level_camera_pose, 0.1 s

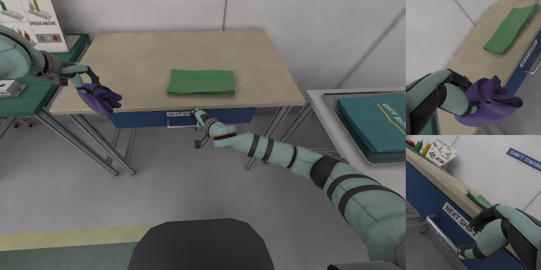R -31 526 412, -36 87 34, -29 -45 84, 38, tips 13 14 104, 17 65 105, 3 65 105. L -332 339 383, 1 100 1, -20 1 -98, 10, tips 9 -34 103, 18 -56 105, 3 -58 104. Base. Head -3 49. Camera 630, 1 83 55, 100 -1 0
R492632353464587534471455584038t500500500i500500500m500500500 L417585346501600501480501402010t500500500i500500500m500500500 B500500500 E500500

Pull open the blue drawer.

R486636354462586534469453583038t500499500 L417585344500600500487500401000t506482491i499513496m500507498 E500501
